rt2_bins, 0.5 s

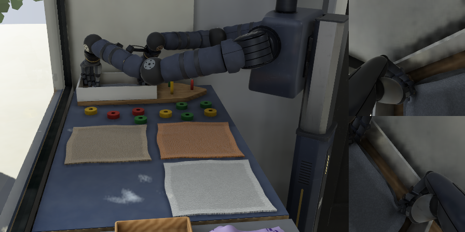R 600 98 980, 1 2 -100, 87 -49 0, 0, tips 10 36 124, 21 49 125, 2 52 126, -13 47 121, -27 49 109. L 745 215 979, -1 -1 -100, -79 61 0, 0, tips 18 -40 125, 22 -55 127, 4 -50 125, -12 -47 122, -28 -49 109. Base. Camera -387 1422 1544, 48 -78 -40, -85 -53 1

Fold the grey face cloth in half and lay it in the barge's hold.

0 128 129 131 128 128 128 201 125 97 138 130 155 134 128 146 132 128 145 129 128 143 129 128 128 131 128 128 128 201 125 163 140 129 101 135 127 112 132 128 113 128 127 113 129 128 128 128
